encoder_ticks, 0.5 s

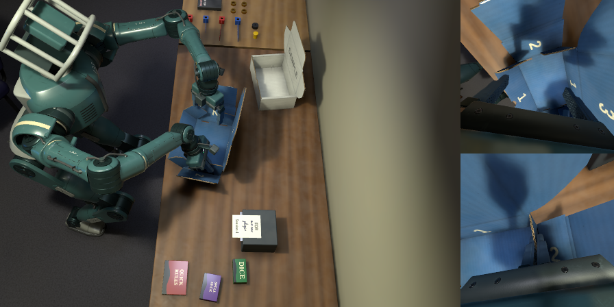R joints 116 26 -121 98 -96 59 -106, 552 -107 43, 45 0 -90, 1 -100 0, 2. L joints 100 22 -84 81 -82 99 -62, 504 75 116, 1 -3 -100, 84 -54 3, 110. Torso joints 189. Base. Camera 679 -853 1374, -4 52 -85, 98 18 6
3366,2343,669,3169,960,2717,837,2,3183,2300,1089,2974,1113,3172,1341,110,189,0,0,2048

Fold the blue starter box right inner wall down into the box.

3352,2338,666,3157,966,2711,823,4,3184,2405,1065,3091,1120,3138,1724,110,189,0,0,2048
